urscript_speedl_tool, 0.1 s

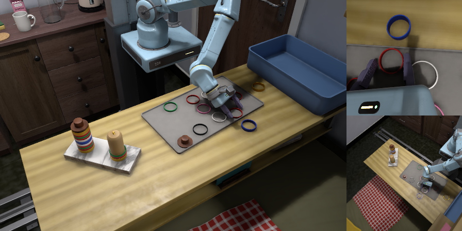R 207 755 821, 58 65 -48, -64 0 -77, 62. Base. Camera 775, -1 68 74, 100 2 0

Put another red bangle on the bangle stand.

speedl(in_tool([0.005, 0.000, 0.008, 0.00, 0.00, 0.00]), a=5)
rq_move(34)
set_base([0.000, 0.000, 0.00])
